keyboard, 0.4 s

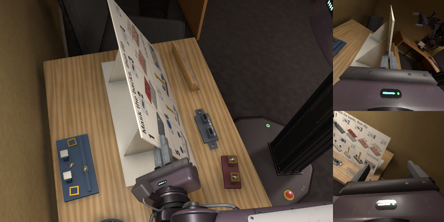R 89 438 790, -76 41 -50, -64 -36 67, 110. L 28 560 268, -12 23 97, 84 -50 22, 3. Base. Camera 1607, 6 85 53, 100 -7 0

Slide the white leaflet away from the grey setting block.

L> a1 w4
